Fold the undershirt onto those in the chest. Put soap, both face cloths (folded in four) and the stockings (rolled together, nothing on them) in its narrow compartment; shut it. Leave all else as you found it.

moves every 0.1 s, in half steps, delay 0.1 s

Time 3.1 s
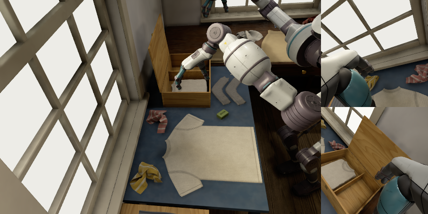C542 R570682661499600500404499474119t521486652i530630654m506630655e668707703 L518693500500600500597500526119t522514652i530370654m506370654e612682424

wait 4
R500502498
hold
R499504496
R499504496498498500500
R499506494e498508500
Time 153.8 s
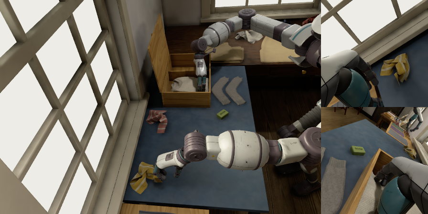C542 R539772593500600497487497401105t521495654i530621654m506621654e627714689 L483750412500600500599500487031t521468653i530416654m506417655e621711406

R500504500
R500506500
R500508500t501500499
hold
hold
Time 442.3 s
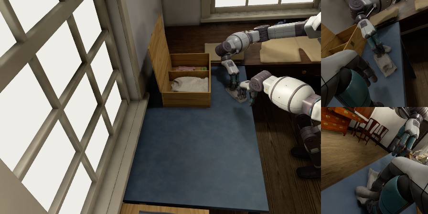C542 R592784601504597476517476404012t521541653i530574655m505573654e665756709 L598766539500600500535500406051t521477653i530406654m505407654e665696419

hold
Ri500499500
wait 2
R500498498504500501500m500499500
R501494496511500502500
R500488492519500504500
R502486489526500505500
R501486485530500506500
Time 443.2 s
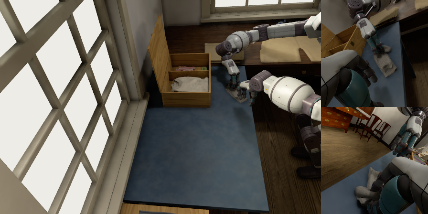C542 R592783601503599485517485403012t521541653i530574655m505573655e661752708 L598766539500600500535500406051t521477653i530406654m505407654e665696419

R502486483532502507500
R500486484534502507500
R501488485534502507500
R502490483534500505500e454454469
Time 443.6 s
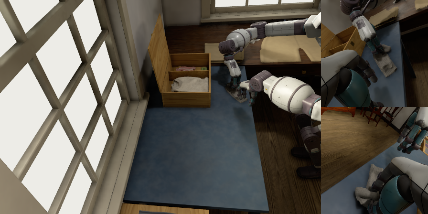C542 R592781599499600505516505401012t521541653i530574655m505573655e655746705 L598766539500600500535500406051t521477653i530406654m505407654e665696419

R501494485536500506500
R501494485536502506500
R501496485534502507500
R501496485534502505500
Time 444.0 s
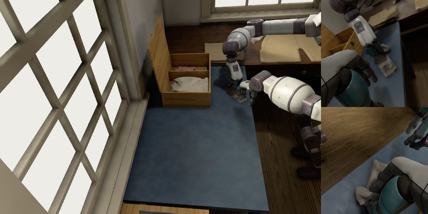C542 R592779597495596529514530406012t521541653i530574655m505573655e646737698 L598766539500600500535500406051t521477653i530406654m505407654e665696419

R502498483534502505500
R501502469528504504500
R503510456519504502500
R503516456498504498500
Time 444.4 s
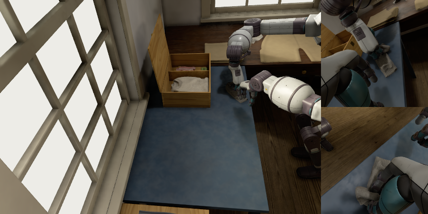C542 R592779594493587550511550414012t521541653i530574655m505573655e638732688 L598766539500600500535500406051t521477653i530406654m505407654e665696419

R501518469479504498500e510524506
R499514488467502497500
R500508498465500498500
R500506502466500495500
